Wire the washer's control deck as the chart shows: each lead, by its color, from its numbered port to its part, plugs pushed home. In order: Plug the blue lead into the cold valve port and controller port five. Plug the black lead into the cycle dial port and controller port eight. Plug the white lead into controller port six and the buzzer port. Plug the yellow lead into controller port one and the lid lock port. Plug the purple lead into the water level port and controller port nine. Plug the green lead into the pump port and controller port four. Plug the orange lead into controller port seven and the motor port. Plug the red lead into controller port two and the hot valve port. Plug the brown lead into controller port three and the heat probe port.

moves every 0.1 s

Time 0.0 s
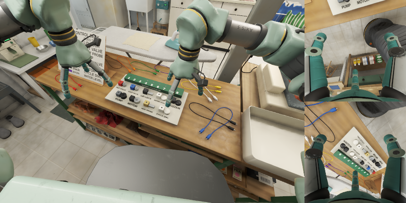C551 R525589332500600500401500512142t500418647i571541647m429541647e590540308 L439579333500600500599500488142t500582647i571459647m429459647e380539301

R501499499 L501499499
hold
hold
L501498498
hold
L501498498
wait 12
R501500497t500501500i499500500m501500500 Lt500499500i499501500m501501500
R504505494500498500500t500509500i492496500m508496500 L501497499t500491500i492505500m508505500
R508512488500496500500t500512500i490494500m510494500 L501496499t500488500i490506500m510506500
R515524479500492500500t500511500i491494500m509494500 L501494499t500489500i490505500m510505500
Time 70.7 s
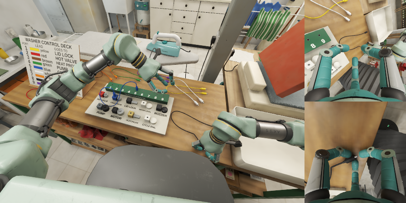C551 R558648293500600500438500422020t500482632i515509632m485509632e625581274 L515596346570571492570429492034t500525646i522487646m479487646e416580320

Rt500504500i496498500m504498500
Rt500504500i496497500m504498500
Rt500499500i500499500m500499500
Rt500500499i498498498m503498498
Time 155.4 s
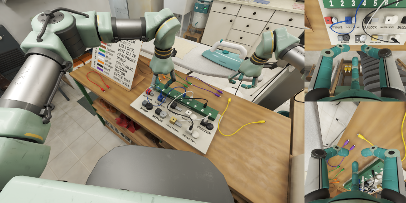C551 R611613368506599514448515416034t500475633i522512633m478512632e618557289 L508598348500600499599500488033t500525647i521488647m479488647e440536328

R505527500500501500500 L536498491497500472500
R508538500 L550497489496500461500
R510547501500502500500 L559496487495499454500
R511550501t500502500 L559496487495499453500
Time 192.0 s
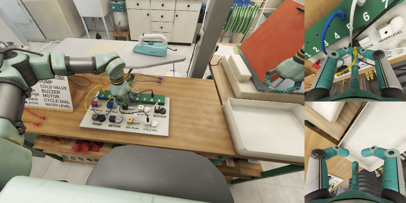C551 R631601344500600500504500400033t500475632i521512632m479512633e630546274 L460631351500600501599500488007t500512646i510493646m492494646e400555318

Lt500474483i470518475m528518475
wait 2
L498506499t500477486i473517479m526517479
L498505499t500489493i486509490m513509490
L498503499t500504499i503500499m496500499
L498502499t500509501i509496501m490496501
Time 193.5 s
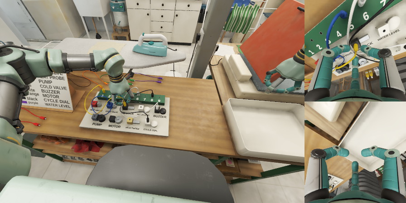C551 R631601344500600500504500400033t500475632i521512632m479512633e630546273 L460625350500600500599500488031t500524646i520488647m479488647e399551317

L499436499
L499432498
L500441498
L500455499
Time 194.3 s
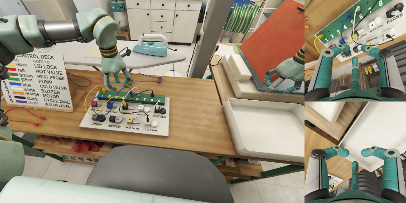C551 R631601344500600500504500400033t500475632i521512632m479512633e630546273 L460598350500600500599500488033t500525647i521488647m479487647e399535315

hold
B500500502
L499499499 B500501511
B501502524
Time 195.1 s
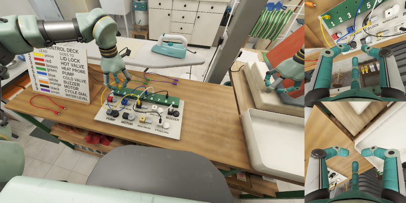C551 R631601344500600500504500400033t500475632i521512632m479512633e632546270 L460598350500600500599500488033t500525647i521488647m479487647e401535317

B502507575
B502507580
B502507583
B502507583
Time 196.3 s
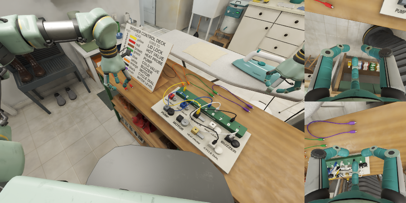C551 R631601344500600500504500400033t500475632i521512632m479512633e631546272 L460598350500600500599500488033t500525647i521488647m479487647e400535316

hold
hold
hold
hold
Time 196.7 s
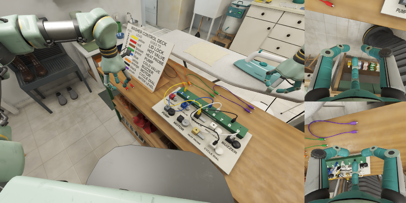C551 R631601344500600500504500400033t500475632i521512632m479512633e630546273 L460598350500600500599500488033t500525647i521488647m479487647e398535315

hold
hold
hold
hold
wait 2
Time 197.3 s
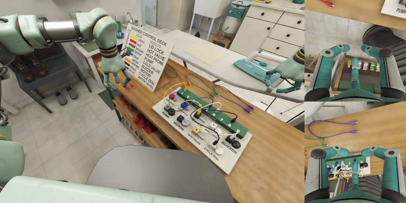C551 R631601344500600500504500400033t500475632i521512632m479512633e630546273 L460598350500600500599500488033t500525647i521488647m479487647e399535315

hold
R500505499 L508499499500500497500
R501514499 L520498499499500493500
R503528499500499500500 L540498499499500487500
R506541500 L557497500498500482500
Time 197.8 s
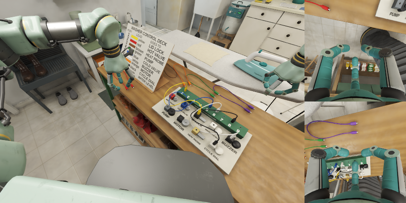C551 R632605344500600500504500400033t500475632i521512632m479512633e631548273 L466598350506600500599494488033t500525647i521488647m479487647e401537317

R508550500500498500500 L570498499498500479500
R508555500 L577497499497500476500
R508556500501498500500 L579497499497500475500
R507556500 L579497499497500474500
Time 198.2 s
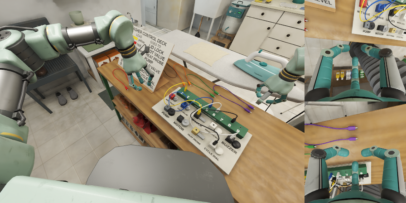C551 R634623344499600499506499400033t500475632i521512632m479512633e630557274 L491597350531595496594469489033t500525647i521488647m479487647e409545322

R506552500501499499500 L579497499497499474500
R504547500501499499500 L579498499498499475500
R503539499 L576498500498499476500
R501531499t500501500m501500499 L571498499498500477500
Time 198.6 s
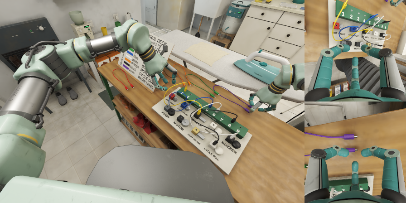C551 R637641345500600500507500400033t500475632i521512632m479512633e627566276 L519596350556583494582444491033t500525647i521488647m479487647e422557326

R500523498500503500500i499499500m501500500 L555498499498500481500
R499516498500507500500 L538498499499500487500
R498509498500516500500 L519498499500499493500
R496503498500523500500
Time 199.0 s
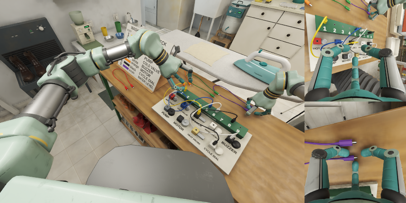C551 R637648345500600500500500400032t500476632i520511632m479512633e626570277 L535596350569572492571430492033t500525647i521488647m479487647e430565327

R497500498500529499500t500502499i497499498m503498498 L501498499500500498500
R497499498500530499500t500503500i497499500m503498500 L499498499500500499500
R498499498500524500500t500504501i496498501m504498501 L499499499
R498499498500516500500t500504501i497498501m503498501
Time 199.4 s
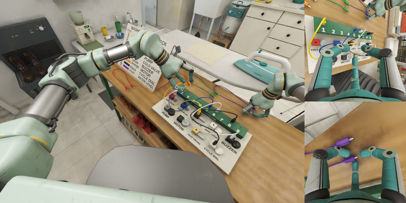C551 R636648345500600500468500405026t500479632i518510632m482510633e626571276 L536596351570571492570429492033t500525647i521488647m479487647e430566327

R499499498500508500500t500504500i496498500m504497500
Rt500504500i496497500m504497500
Rt500504500i496497500m504497500
Rt500504500i496498500m504498500
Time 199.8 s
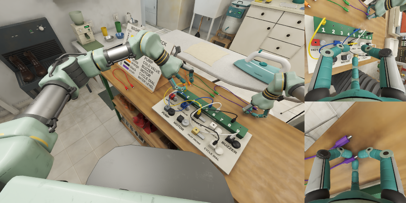C551 R636648344500600500461500408015t500484633i513507633m486508633e626571276 L536596351570571492570429492033t500525647i521488647m479487647e430566327

Rt500499500i496498500m500501500
Rt500501499i498499498m502499498
Rt500503497i496497496m505497496
Rt500505497i495497496m508495495
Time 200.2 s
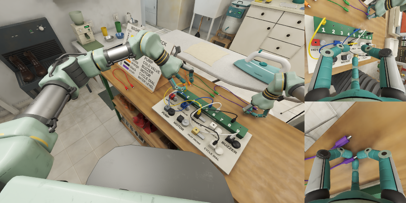C551 R636648344500600500461500408013t500484632i511506631m487508632e626571276 L536596351570571492570429492033t500525647i521488647m479487647e430566327

Rm507495496
Rt500505498
Rm505495497
hold
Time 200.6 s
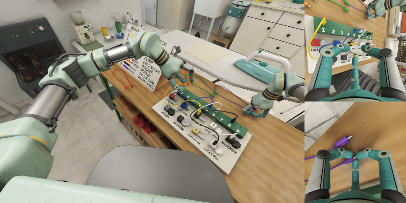C551 R636649344500600500461500408011t500485632i510506631m489507632e626571276 L536596351570571492570429492033t500525647i521488647m479487647e430566327

Rm505495496
hold
R498495499
R498490499
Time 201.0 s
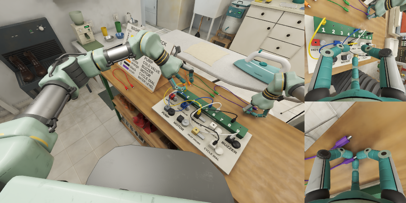C551 R636648344500600500461500408011t500485632i510506631m489507632e626571276 L536596351570571492570429492033t500525647i521488647m479487647e430566327

R497480499
R495467498501498501500
R487454498501495505500
R476445499502491509500
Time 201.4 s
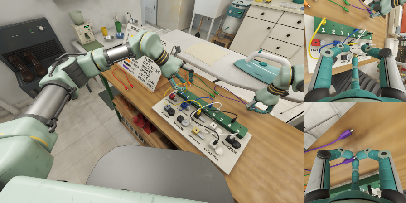C551 R634637344497600501464500407011t500485632i510506631m489507632e628567274 L536596350570571492570429492033t500525647i521488647m479487647e430566327

R462442500503486514500m505494496
R451441500504481518500
R443444501506478521500
R438448501508476523500
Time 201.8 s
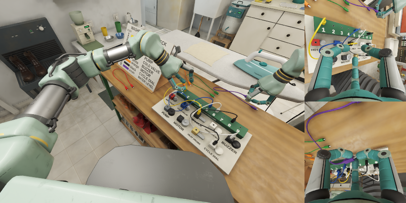C551 R617619345477597503485500401011t500485632i510506631m488507632e631559272 L536596351570571492570429492033t500525647i521488647m479487647e430566327

R433458501510475524500 L500499499
R428469501513474526500 L502498498
R425482500516474527500t500505497i497498499m505494496 L507498498
R425491501518475527500 L516498497
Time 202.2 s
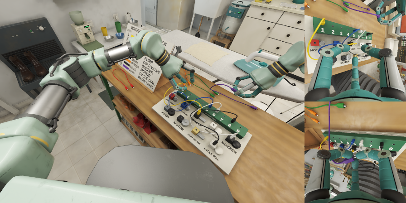C551 R593609346448585506513515402011t500485632i510506631m488507632e631560272 L537596350570571492570429492033t500525647i521488647m479487647e431566327

R433501500518479524500 L526499496
R447510501515484519500 L536499494
R466516500510490513500 L541499494
R482517500 L542498493
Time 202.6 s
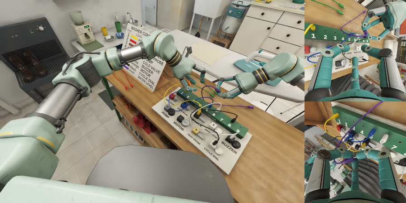C551 R576612346431572507526534410011t500485632i510506632m488507632e629569272 L549596349570571492570429492033t500525647i521488647m479487647e441565328

R492513499 L536498494
R497507499 L527498495
L517498497
hold
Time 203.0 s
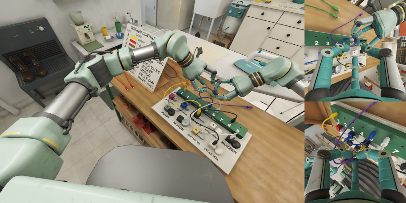C551 R575614346430571507526535410011t500485632i510506632m488507632e628572272 L558596348570571492570429492033t500525647i521488647m479487647e451564328

hold
hold
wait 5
Rt500506496i498498498m505493495
hold
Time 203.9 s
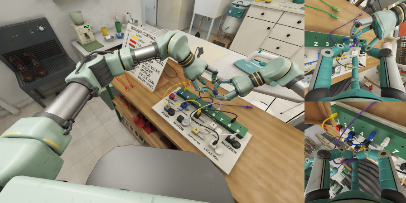C551 R575615346430571507526535410011t500485632i510505632m488506632e628572272 L559596348570571492570429492033t500525647i521488647m479487647e452564328

L498498498
hold
hold
hold
L505497499500501500500
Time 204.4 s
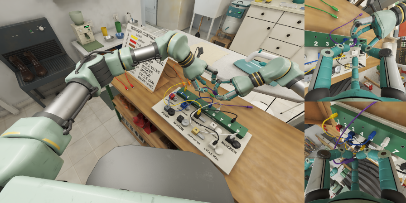C551 R575615346430571507526535410011t500485632i510505631m488506632e628572272 L559596348570571492570429492033t500525647i521488647m479487647e451564328

L513496499499501501500
L524497498499502502500
R499498498501500500500 L530501497498502502500
L528508496499502502500
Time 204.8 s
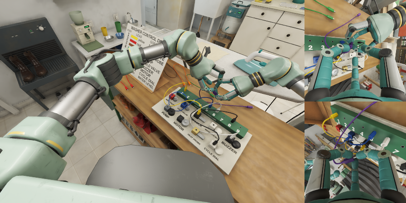C551 R575614346430571508526535410011t500485632i510505631m488506632e628572272 L567596348569572489571430492033t500525647i521488647m479487647e460562328

L519515497t500497500i498501500m502502500
L506521497t500495498i493504497m506504497
R498499499t500505497i499498499 L496523499t500497500i498501500m502502500
L494521499t500496499i494504498m506504498
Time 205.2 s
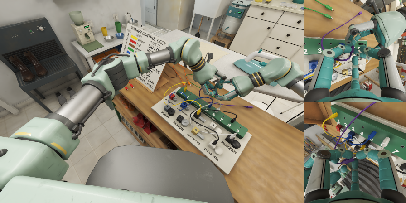C551 R575614346430571508526536410011t500485632i510505631m488506632e628572272 L569603347568572489572431492025t500521646i517490646m482490646e464565326

L497517498t500499501i499500501m500500501
L503512498t500497501i497501501m503501501
L506509497t500497501i498501501m502501501
Lt500496500i496502500m503502500
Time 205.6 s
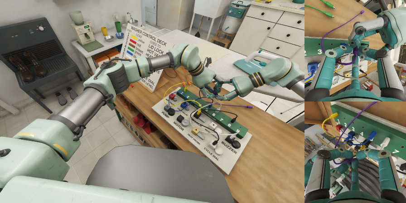C551 R575615346430571508526536410011t500485632i511505632m488506632e628572272 L571608347568572489572431492018t500518647i514492647m485491647e465569326

R499498499 L502502498t500495500i496503500m504502500
Lt500495500i496503500m504502500
Lt500495500i496503500m504502500
Lt500500499i500500499m504503500
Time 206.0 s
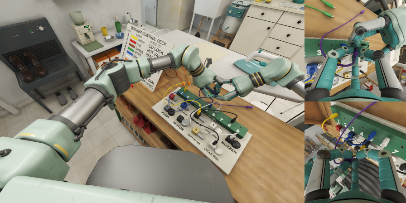C551 R575615346430571508526536410011t500485632i511505632m488506632e629572272 L571608347568572489572431492011t500514647i511493647m488493647e466569325

Lt500490495i488507493m511507493
Lt500481489i477514483m522513483
Lt500479488i475515482m523513482
Lt500482490i478513484m521512485
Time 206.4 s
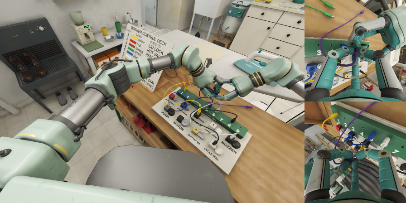C551 R575615346430571508526536410011t500485632i511505632m488506632e628572272 L571608347568572489572431492007t500513646i510494646m490494646e466569325

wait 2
Rt500503499i499500500m503497498
Rt500501500i499500500m501500500
Rt500498500i501501500m499501500
Rt500497500i503501500m498501500 L499498498
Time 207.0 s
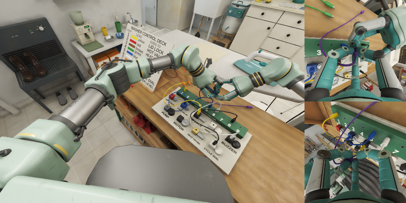C551 R575615346430571508526536410013t500484633i511506632m487508633e628572272 L571608347568572489572431492007t500513646i510494646m490494646e466569325

Rt500496499i504502499m497501499
Rt500492501i509505500m492504499
Rt500494500i508505501m492504500
Rt500496500i506504501 Lt500482490i479514485
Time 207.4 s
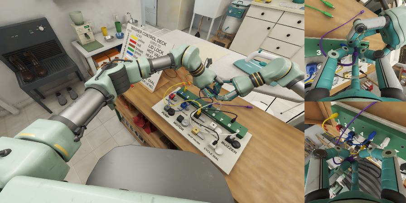C551 R575614346430571508526536410028t500476633i518510632m481511632e628572272 L571608347568572489572431492007t500513646i510494646m490494646e466569325

Rm498502501
hold
Ri501501500
hold
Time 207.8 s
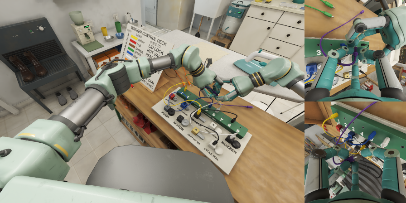C551 R575615346430571508526536410034t500475632i522512632m478513633e628572272 L571608347568572489572431492007t500513646i510494646m490494646e466569325

Lt500481489i478514484m521512485
hold
Lt500480489i477515483m522513484
Lt500480488i476515482m523514483
R501498499 Li476515481m523514482
R505498498 Lt500479488i475516481m524514482
R515496497 Lt500478487i475516480m524514481
R526495495 Li474516480m525515481
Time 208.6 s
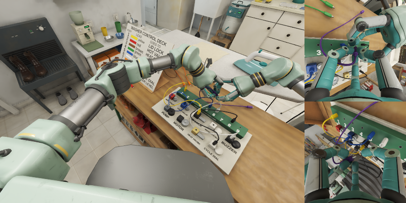C551 R577614346430571508526536410034t500475632i522512632m478513633e629572271 L571608347568572489572431492007t500512646i510494646m490494646e466569325

R540492495500500499500 Lt500478486i474517479m525515480
R552489494500500496500 Lt500477486i473517478
R562490496501500490500 Lm526516479
R568494498501501480500 Lt500476485i472518477m527516478
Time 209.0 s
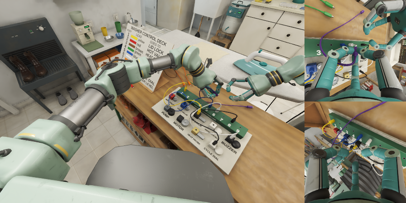C551 R593612345432573508527535410034t500475632i522512632m478513633e631567269 L571608347568572489572431492007t500512646i510494646m490494646e466569325

R571500501502501471500
R573505503502501462500 Li471518476m527517477
R573510505502501457500 Lt500475484i471518475
R571515506502501455500
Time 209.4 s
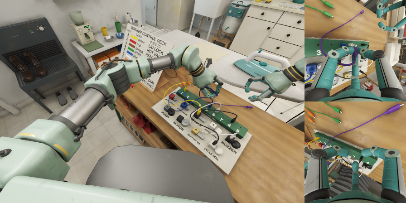C551 R619614346464593511537525411034t500475632i522512632m479513633e632559269 L571608347568572489572431492007t500512646i510494646m490494645e466569325

R563519506502501459500
R551523506502500467500
R535523504501500477500
R518520502501500486500
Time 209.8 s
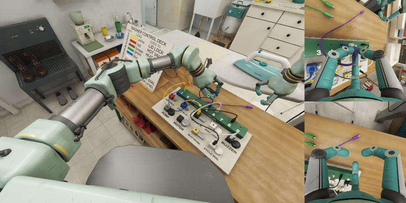C551 R639622348503599512544510411034t500475632i522512632m479513633e632558270 L571608347568572489572431492007t500512646i510494646m490494645e466569325

R507513500
hold
hold
hold
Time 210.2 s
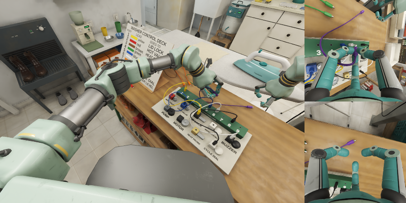C551 R641626349509599513544508411034t500475632i522512632m479513633e631560270 L571608347568572489572431492007t500512646i510494646m490494645e466569325

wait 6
R498498499
hold
hold
R499504501500501500500
R501512504500503500500m501499500
R502525507500505501500t500503499i497498498m503497498
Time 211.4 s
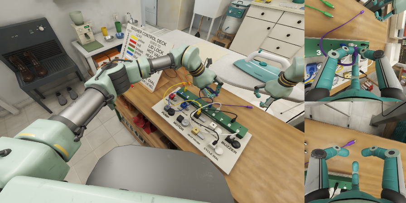C551 R641627349509599513543508410034t500475632i522512632m479513633e631561271 L571608347568572489572431492007t500512646i510494646m490494645e466569325

R503534510501506501500t500500501i499500500m500499500
R503538509501506501500t500502500i497499499m503499499
R502536506i499500501m501500501
R501530502500503500500i498499499m502499499
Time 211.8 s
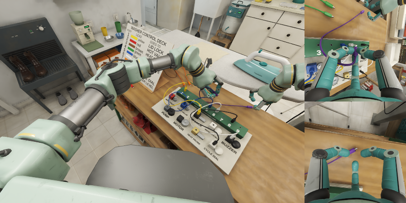C551 R643640352509599513537508408029t500477632i519511632m481511632e627567276 L571608347568572489572431492007t500512646i510494646m490494645e466569325

R499524500t500502501i498499501m502499501
R499516499t500504501i497498501m504498501
R499510499t500504500i497498501
R499505499t500505500i496497500m504497500
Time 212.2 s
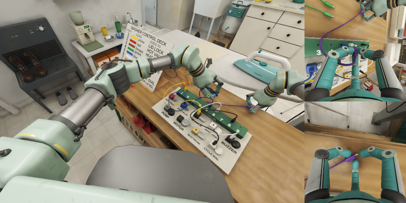C551 R643647353509599512536508407022t500481633i517510633m484510633e625571278 L571608347568572489572431492007t500512646i510494646m490494645e466569325

Rt500504500i496497500m505497500
Rt500504500i496497500m505497500
Rt500499500i495498500m500499500
R499499499i498499500
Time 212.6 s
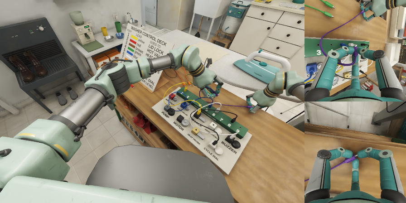C551 R643648353509599512536508407014t500484633i513507633m488507633e625572278 L571608347568572489572431492007t500512646i510494646m490494645e466569325

Rt500502498i497499498m504498497
R498495499t500506497i496498496m507496496
R498489498t500506497i495497496m507496496
R496475498i496497497 L496498498
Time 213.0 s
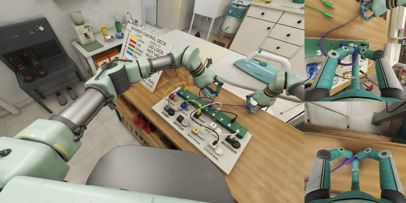C551 R643647353509599512536508407011t500485632i511506631m489507632e625571278 L571608347568572489572431492007t500512646i510494646m490494645e466569325

R493462497501500501500 L493497498501501501500
R482451496500499504500 L483495498504504504500
R469446495500499508500t500504498i498498498m504496497 L472492498507507507500
R454446494499499512500 L458489498510510510500
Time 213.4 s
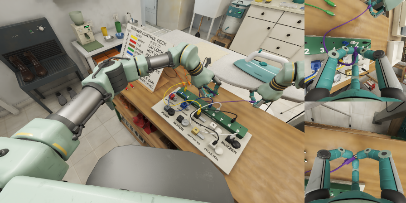C551 R638633352505599513536510407011t500485632i511506631m489507632e628564274 L567607347565575489574434487007t500512646i510494646m490494645e463567326

R443447493499498514500i497498498m504495497 L448488499512512512500
R437447493499498516500t500505497m505494496 L442487499513514513500
R434448492499498517500i496497497 L441486499512515514500
R434449492499498517500 L441486498511516515500
